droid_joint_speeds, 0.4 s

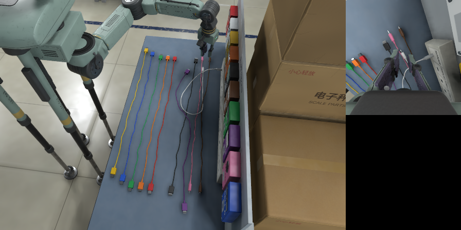R joints -72 100 82 90 -92 -97 -82, 729 271 112, 6 12 -99, 89 -45 0, 21. Torso joints 612. Base. Camera 693 -717 975, -8 56 -82, 99 14 0

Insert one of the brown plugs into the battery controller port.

[0.04, 0.04, 0.09, -0.18, -0.02, -0.03, -0.57, 0.83, -0.001, 0.000, 0.000, 0.000]
